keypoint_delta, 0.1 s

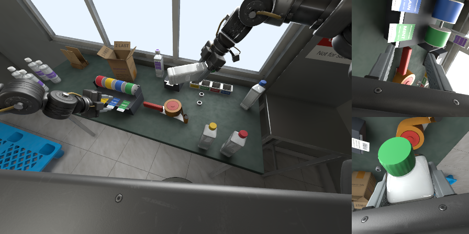R 102 337 464, -45 89 5, 19 15 -97, 53. L -331 455 394, 23 71 66, 23 -70 67, 50. Base. Camera 1427, 0 83 56, 100 0 0

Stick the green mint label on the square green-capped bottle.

R506504507498500489494496508 L503502507501501499500500498 B493500504
